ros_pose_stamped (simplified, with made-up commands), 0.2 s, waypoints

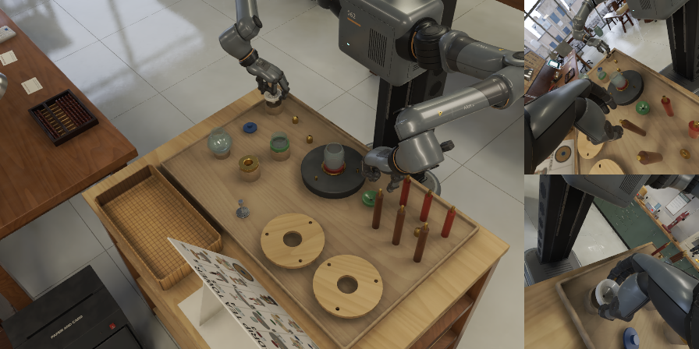R 387 -147 81, -1 1 -100, -51 86 2, 50, tips 17 13 124, 26 78 125, 6 79 124, -13 41 60. L 460 412 202, 0 0 -100, 1 100 0, 35, tips 17 -21 123, 26 -72 125, 6 -73 124, -13 -40 67. Base. Camera 1092 943 1173, -33 -57 -75, -81 58 -9
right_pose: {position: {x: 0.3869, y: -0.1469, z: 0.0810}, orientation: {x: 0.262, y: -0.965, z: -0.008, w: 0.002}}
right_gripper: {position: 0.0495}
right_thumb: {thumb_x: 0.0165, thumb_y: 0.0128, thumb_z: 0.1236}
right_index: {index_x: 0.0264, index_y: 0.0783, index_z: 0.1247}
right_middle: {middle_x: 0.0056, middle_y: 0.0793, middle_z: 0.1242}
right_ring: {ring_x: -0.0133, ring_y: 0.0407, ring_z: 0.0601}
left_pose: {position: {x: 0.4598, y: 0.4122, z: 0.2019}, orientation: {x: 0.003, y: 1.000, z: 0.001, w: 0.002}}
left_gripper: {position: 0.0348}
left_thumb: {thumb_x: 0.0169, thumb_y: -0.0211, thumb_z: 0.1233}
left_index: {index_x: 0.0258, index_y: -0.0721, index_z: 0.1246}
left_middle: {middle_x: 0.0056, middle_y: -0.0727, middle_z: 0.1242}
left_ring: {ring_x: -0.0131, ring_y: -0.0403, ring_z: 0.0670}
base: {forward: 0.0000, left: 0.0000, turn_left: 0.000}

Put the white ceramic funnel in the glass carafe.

right_pose: {position: {x: 0.3887, y: -0.1378, z: 0.0949}, orientation: {x: 0.262, y: -0.965, z: -0.008, w: 0.002}}
right_gripper: {position: 0.0345}
right_thumb: {thumb_x: 0.0181, thumb_y: 0.0308, thumb_z: 0.1214}
right_index: {index_x: 0.0255, index_y: 0.0681, index_z: 0.1235}
right_middle: {middle_x: 0.0056, middle_y: 0.0701, middle_z: 0.1222}
right_ring: {ring_x: -0.0133, ring_y: 0.0412, ring_z: 0.0584}
left_pose: {position: {x: 0.4599, y: 0.4123, z: 0.2018}, orientation: {x: 0.003, y: 1.000, z: 0.001, w: 0.002}}
left_gripper: {position: 0.0353}
left_thumb: {thumb_x: 0.0170, thumb_y: -0.0207, thumb_z: 0.1234}
left_index: {index_x: 0.0257, index_y: -0.0723, index_z: 0.1246}
left_middle: {middle_x: 0.0056, middle_y: -0.0729, middle_z: 0.1243}
left_ring: {ring_x: -0.0132, ring_y: -0.0403, ring_z: 0.0665}
base: {forward: 0.0001, left: 0.0000, turn_left: 0.000}
